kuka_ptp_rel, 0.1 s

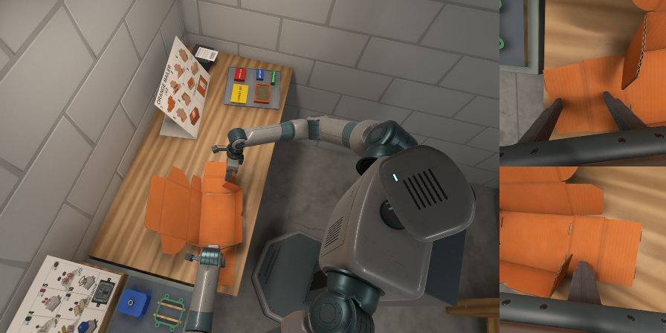R joints 27 31 -43 95 53 -82 15, 556 -167 55, 5 31 -95, 40 -88 -26, 0. L joints 43 42 -86 109 48 -76 96, 432 206 15, 0 0 -100, 41 -91 0, 88. Torso joints 926. Base. Camera 287 305 1329, 14 -40 -90, -91 -41 4

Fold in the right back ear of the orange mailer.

R: PTP_REL {A1 1.49, A2 -0.45, A3 1.55, A4 -5.02, A5 3.27, A6 2.26, A7 -4.24}
L: GRIP(88.1)
